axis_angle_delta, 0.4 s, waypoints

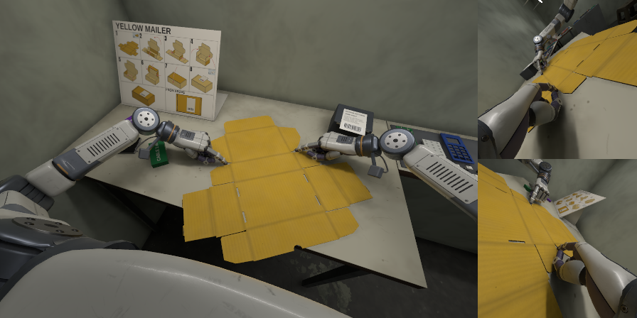R 573 -101 847, 8 31 -95, 23 92 32, 0, tips 33 78 94, 28 112 121, 5 40 64, -10 38 59, -22 38 54. L 446 238 848, 7 -31 -95, -22 92 -32, 0, tips 32 -78 94, 28 -109 122, 5 -40 64, -10 -38 58, -22 -38 54. Head 18 52. Camera 120 23 1346, 59 19 -79, 31 -95 0

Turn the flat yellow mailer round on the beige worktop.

right position: -2.8 -4.1 -0.2; rotation: -0.80 0.47 0.37 0.3; thumb: 0.1 -0.1 0.0; index: 0.0 -0.7 0.1; middle: 0.0 0.0 0.0; ring: 0.0 0.0 0.0; little: 0.0 0.0 0.1
left position: 5.7 -1.0 -0.3; rotation: 0.89 0.08 0.44 1.0; thumb: 0.0 0.0 0.0; index: -0.2 0.5 0.2; middle: 0.0 0.0 0.0; ring: 0.0 0.0 0.0; little: 0.0 0.0 0.0
